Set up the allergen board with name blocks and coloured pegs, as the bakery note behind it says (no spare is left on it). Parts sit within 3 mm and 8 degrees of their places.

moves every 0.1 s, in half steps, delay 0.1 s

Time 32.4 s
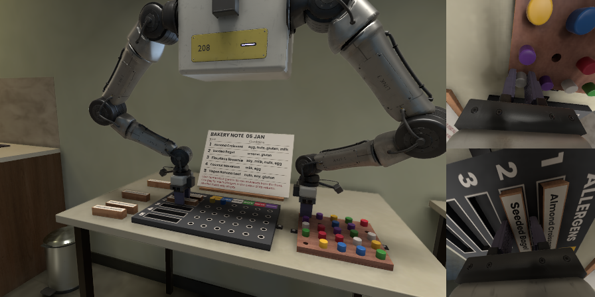C509 R461591474500600500533500594035e391502478 L575591449500600500467500405019e616510388

R496468500500500500504 L499464502
R482460495500498500500 L484454506
R464464489 L464452512e491508506
R444472480500498500500 L436460518e469528515
R432480476500498500500 L417474525e451542528
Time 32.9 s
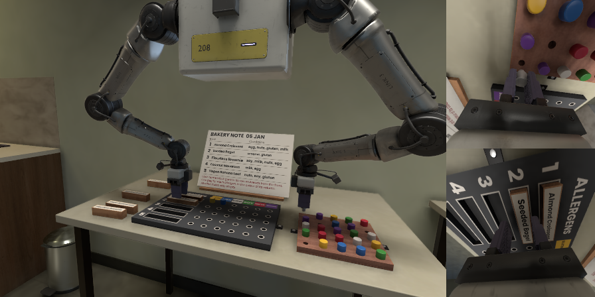C509 R457584473500600500532500595039e386497478 L571582451500600500467500405019e617509389

R426490474500498500500 L408488529e440546538
R426498474500496500500 L407496530e435544539
R427500472 L408500529e429542540
R425500473500498500500 L408500529e427538539
R426500474500498500500 L408500529e426534541
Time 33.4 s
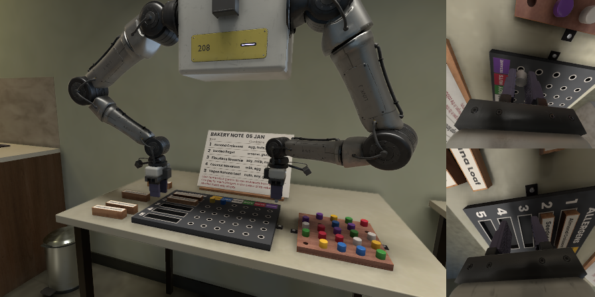C509 R438581466500600500530500596039e374484475 L547578458500600500467500405020e601521398

R426500474500498500500 L409500530e426528541
R426500474500498500500 L409500530e424524541
R426500474500498500500 L411500528
R426500474500496500500 L423508524
R428500475 L439516518
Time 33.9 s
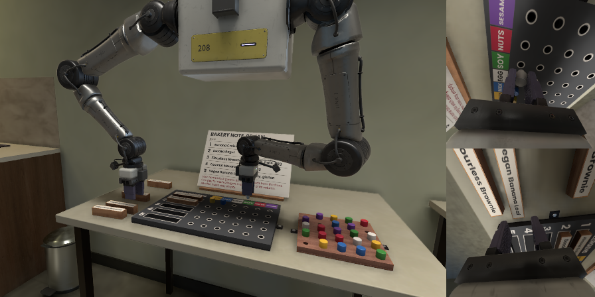C509 R417581459500600500528500596039e367471473 L522578466500600500467500405020e581528409

R432504476500498500500 L460528510
R437510476499498502500 L478534508
R453518481500498500500 L493532503
R469524489500498500500 L500524500
R484520495 L501518498
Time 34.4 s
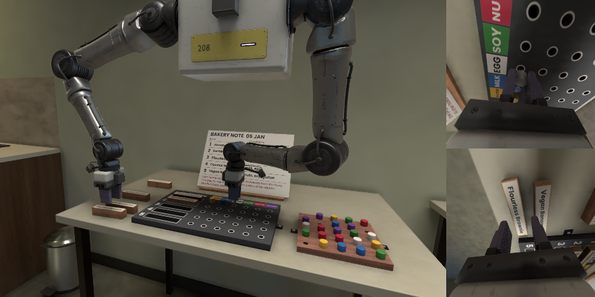C509 R400583453500600500525500597039e364465472 L512585469500600500467500405020e572529414

R497512498 L500516500
hold
hold
hold
hold
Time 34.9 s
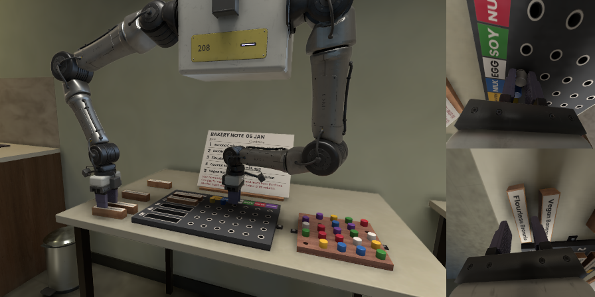C509 R398586452500600500525500597039e365467471 L512589469500600500467500405020e571529414

R503508502
R508518503500502500500 L503502499
R506522502 L501508498
R503522499500500500474 L500514500
R501520498 L500512500
